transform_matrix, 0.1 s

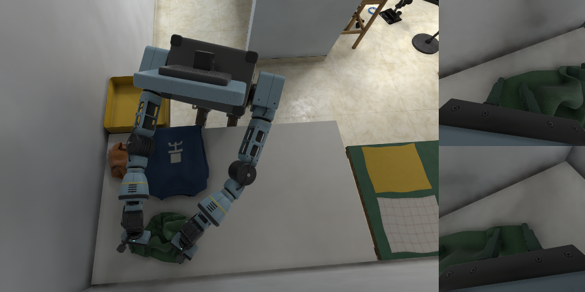R 820 -132 39, 62 8 -78, 12 -99 0, 42. L 801 46 39, 64 -23 -73, -33 -94 0, 34. Base. Camera 628 184 1114, -34 -9 -94, -26 96 1
right matrix: 0.771 0.124 0.625 0.820 0.094 -0.992 0.082 -0.132 0.630 -0.004 -0.776 0.039; gripper: 0.042
left matrix: 0.690 -0.330 0.644 0.801 -0.239 -0.944 -0.228 0.046 0.683 0.003 -0.730 0.039; gripper: 0.034
base: 0.000 0.000 0.000

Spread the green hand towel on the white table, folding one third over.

right matrix: 0.772 0.124 0.623 0.820 0.094 -0.992 0.081 -0.132 0.628 -0.004 -0.778 0.035; gripper: 0.032
left matrix: 0.694 -0.329 0.640 0.800 -0.240 -0.944 -0.225 0.044 0.678 0.003 -0.735 0.035; gripper: 0.032
